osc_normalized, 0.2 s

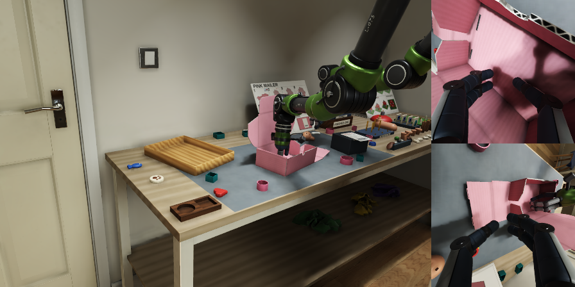R 589 -225 929, -16 57 -80, -20 78 59, 13, tips 0 -16 145, 12 15 147, -12 14 146. L 547 17 831, 29 -43 -86, -48 71 -52, 32, tips 0 25 146, 12 -24 147, -12 -24 147. Base. Camera -257 910 1277, 78 -54 -32, -56 -83 3

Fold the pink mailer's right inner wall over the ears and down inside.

[0.022, -0.103, -0.211, 0.098, 0.030, -0.008, 0.80, 0.000, 0.000, 0.000, 0.000, 0.000, 0.000, 0.000, 0.000, 0.000, 0.000, 0.000, 0.000, 0.000, 0.000, 0.000, 0.16, 0.000, 0.000, 0.000, 0.000, 0.000, 0.000, 0.000, 0.000, 0.000, 0.000, 0.000, 0.000]
